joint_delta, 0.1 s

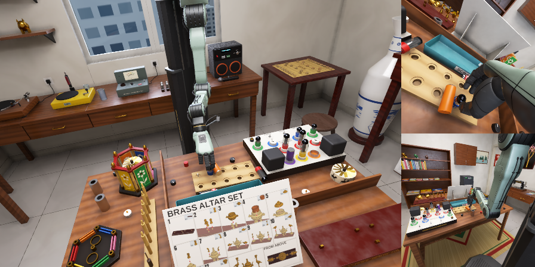R joints 39 3 101 7 -67 -12, 501 -289 96, 0 0 -100, 89 -46 0, 33, tips 19 31 149, 31 83 150, 8 82 150, -13 48 80. Torso joints 718. Base. Camera 1174 -711 818, -71 42 -56, 56 82 -10

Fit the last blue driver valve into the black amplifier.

R499498470501533496496t500504499i500498500m500497499r500500499 B500500500
